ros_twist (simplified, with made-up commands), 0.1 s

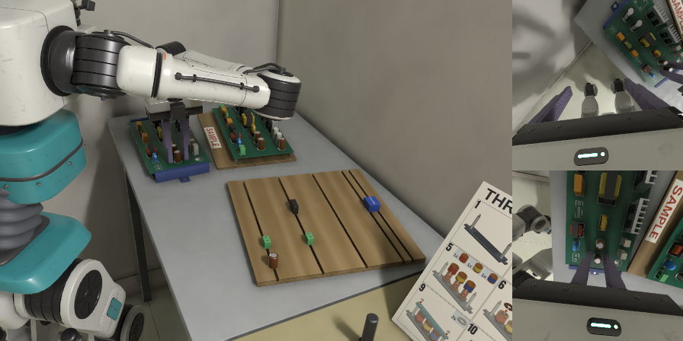R 327 -240 41, 0 0 -100, 61 -80 0, 29. L 345 22 177, 0 0 -100, 0 -100 0, 128. Base. Camera -607 -643 643, 82 17 -54, 23 -97 3

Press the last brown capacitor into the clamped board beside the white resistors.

right_twist: {linear: {x: -0.007, y: 0.000, z: 0.064}, angular: {x: 0.00, y: 0.00, z: 0.00}}
right_gripper: {position: 0.029}
left_twist: {linear: {x: 0.000, y: 0.000, z: 0.000}, angular: {x: 0.00, y: 0.00, z: 0.00}}
left_gripper: {position: 0.128}
cmd_vel: {linear: {x: 0.000, y: 0.000}, angular: {z: 0.00}}
